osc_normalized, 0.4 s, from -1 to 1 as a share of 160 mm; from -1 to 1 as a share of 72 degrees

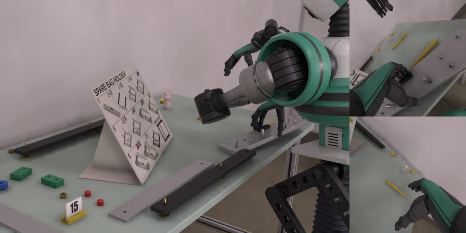R 571 -151 192, 0 -1 -100, 92 39 0, 96, tips 15 -12 123, 21 106 124, 4 106 125, -13 107 122, -28 104 102. L 336 -82 42, 0 1 -100, -100 -4 0, 79, tips 16 -2 125, 21 -96 126, 4 -97 126, -12 -91 121, -28 -94 107. Base. Camera -693 1178 569, 75 -59 -30, -61 -79 4

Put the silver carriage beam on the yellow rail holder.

[0.000, 0.000, 0.000, 0.000, 0.000, 0.000, -1.00, 0.000, 0.000, 0.000, 0.000, 0.000, 0.000, 0.000, 0.000, 0.000, 0.000, 0.000, 0.000, 0.000, 0.000, 0.000, 0.031, 0.005, -0.102, -0.003, -0.002, -0.020, 0.57, 0.000, 0.000, 0.000, 0.000, 0.000, 0.000, 0.000, 0.000, 0.000, 0.000, 0.000, 0.000, 0.000, 0.000, 0.000, 0.000, 0.000, 0.000]
